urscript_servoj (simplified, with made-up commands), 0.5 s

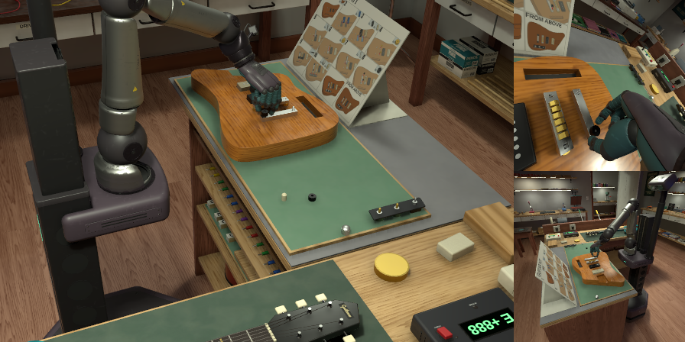R joints -13 6 12 113 -44 60 98, 453 61 946, -1 -1 -100, 64 -77 0, 12, tips 15 28 124, 16 65 125, 7 44 67, -10 42 60, -22 40 54. Torso joints 558. Base. Camera -184 -1321 1831, 33 74 -58, 92 -39 2
servoj([-0.2205, 0.0978, 0.2144, 1.9743, -0.7672, 1.0443, 1.7022])
rq_move(224)
set_thumb([0.015, 0.028, 0.124])
set_index([0.016, 0.065, 0.125])
set_middle([0.007, 0.044, 0.067])
set_ring([-0.010, 0.042, 0.060])
set_little([-0.022, 0.040, 0.054])
set_torso([0.558])
set_base([0.000, 0.000, 0.0000])

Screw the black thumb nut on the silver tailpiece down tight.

servoj([-0.1356, -0.0706, 0.0585, 2.1463, -0.3742, 0.4604, 0.5560])
rq_move(225)
set_thumb([0.016, 0.028, 0.124])
set_index([0.015, 0.066, 0.125])
set_middle([0.006, 0.042, 0.073])
set_ring([-0.010, 0.040, 0.065])
set_little([-0.021, 0.039, 0.059])
